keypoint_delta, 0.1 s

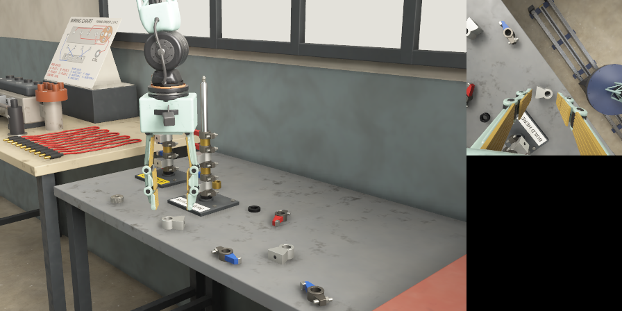R -144 435 1258, 0 100 0, -100 0 4, 69. Camera 1227, 0 26 97, 100 1 0

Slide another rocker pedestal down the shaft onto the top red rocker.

R500517500
